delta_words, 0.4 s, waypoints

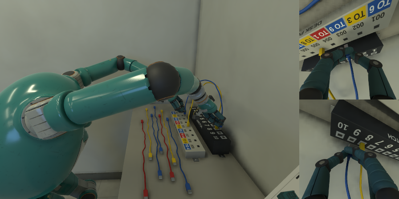R 309 353 671, 61 78 12, -42 19 89, 0, tips 0 -11 144, 12 -4 142, -12 12 147. L 192 385 901, 61 79 -6, 36 -21 91, 0, tips 0 10 144, 12 2 142, -12 -14 147. Base. Camera 479, 0 33 94, 100 1 0

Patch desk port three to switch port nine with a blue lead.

R down 15 near 1 tipnear 1 ccw 1 tipleft 2t500511495i500498499m500481491 L left 1 down 16 away 2 tipaway 0t500490495i500501499m500518491 B500500500
